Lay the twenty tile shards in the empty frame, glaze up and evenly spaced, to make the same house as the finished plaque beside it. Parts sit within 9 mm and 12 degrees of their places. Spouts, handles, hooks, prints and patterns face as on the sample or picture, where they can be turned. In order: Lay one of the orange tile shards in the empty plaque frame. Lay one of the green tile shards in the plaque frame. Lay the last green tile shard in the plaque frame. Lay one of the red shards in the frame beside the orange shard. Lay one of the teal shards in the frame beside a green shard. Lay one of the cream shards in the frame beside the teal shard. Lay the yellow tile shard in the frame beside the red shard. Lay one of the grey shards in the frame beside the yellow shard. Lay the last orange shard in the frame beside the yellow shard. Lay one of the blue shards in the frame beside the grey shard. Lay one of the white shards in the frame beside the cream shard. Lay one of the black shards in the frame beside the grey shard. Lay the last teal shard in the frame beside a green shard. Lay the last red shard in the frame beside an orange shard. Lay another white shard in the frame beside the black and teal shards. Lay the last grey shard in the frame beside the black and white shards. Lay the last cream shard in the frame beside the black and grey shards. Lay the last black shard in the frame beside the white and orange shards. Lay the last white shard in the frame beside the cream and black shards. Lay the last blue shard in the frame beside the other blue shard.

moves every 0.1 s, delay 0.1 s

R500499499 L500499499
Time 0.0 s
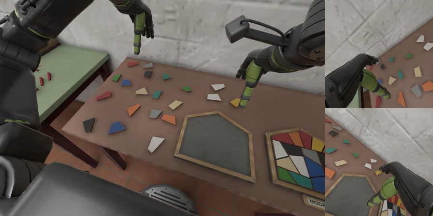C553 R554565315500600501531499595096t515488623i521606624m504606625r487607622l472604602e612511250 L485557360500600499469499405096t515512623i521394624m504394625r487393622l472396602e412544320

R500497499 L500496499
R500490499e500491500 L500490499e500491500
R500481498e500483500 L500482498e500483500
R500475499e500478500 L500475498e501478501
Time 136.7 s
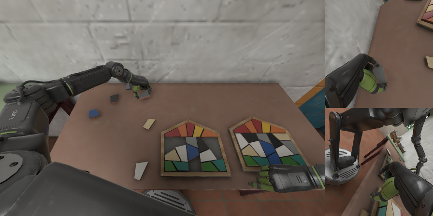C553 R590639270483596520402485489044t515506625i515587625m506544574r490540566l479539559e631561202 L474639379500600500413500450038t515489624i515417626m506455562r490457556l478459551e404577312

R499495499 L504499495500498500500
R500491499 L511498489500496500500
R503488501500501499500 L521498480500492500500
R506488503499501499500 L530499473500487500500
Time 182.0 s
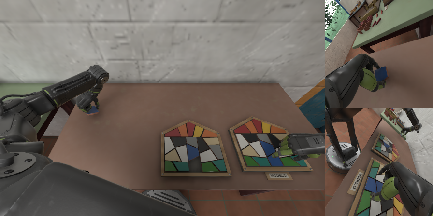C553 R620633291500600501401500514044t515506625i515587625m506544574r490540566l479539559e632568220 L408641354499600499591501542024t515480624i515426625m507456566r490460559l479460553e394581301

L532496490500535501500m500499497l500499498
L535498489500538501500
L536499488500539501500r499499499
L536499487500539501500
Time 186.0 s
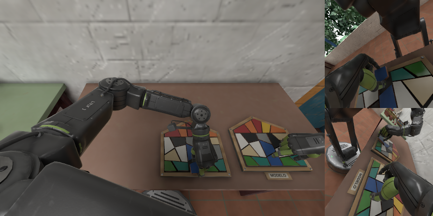C553 R620633291500600501401500514044t515506625i515587625m506544574r490540566l479539559e631568220 L534642283500599486479514597025t515480624i515426625m507455563r490458556l478459551e460581324

L498502499t500485497r500499500
L498505499501501499500
L498507499
L498507499
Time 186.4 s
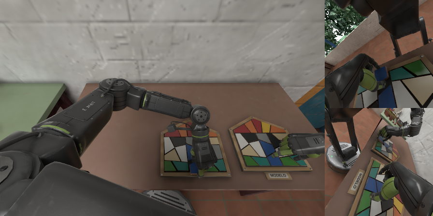C553 R620633291500600501401500514044t515506625i515587625m506544574r490540566l479539559e631568220 L533644283501599486480513597025t515480624i515426625m507455563r490457556l478459551e460582324

L499505499
L499502499
L499500499
hold
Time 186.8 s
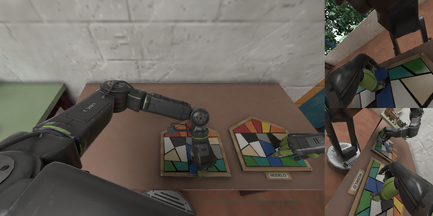C553 R620633291500600501401500514044t515506625i515587625m506544574r490540566l479539559e631568220 L533646282501599487480513597025t515480624i515426625m507455563r490457556l478459551e460583323

hold
Lt500492499i501508499
Lt501500500i500501500
Lt500502500i500498500
Lt500504500i500496500
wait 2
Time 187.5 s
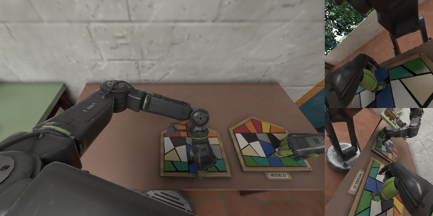C553 R620633291500600501401500514044t515506625i515587625m506544574r490540566l479539559e631568220 L533646282501599486480513597030t515484625i515423625m507455563r490457556l478459551e460583323

Lm500501505r500500503l500502502
Lm500501506r500500504l500502505
L498499499503500501500m500500506r500501504l501502505
L498497497509500502500m500500506l500500503
L498496496513500502500r500500502l500500502e510481505
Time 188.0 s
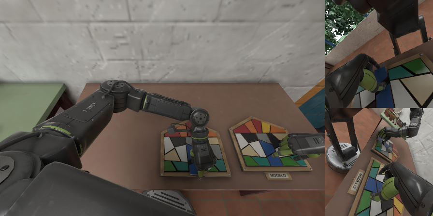C553 R620633291500600501401500514044t515506625i515587625m506544574r490540566l479539559e631568220 L533646282500599488480512597031t514485625i515422625m507456568r490457560l478461555e460583324

L498496496514500503500m500500504r500502504l500500502e513478505
L498497499511500502500
L499498503505500501500t501500500r500502503l501500502
L499498507r500500502
